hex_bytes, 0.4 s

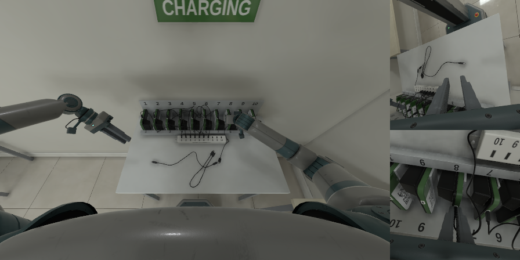R 238 677 558, 1 71 71, -100 0 1, 7. L -352 585 331, 55 82 -15, -83 55 0, 28. Base. Head 0 56. Camera 803, 0 83 56, 100 0 0

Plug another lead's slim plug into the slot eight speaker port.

7F87FD7F1800800800D86800800800800800800C83800800800800800
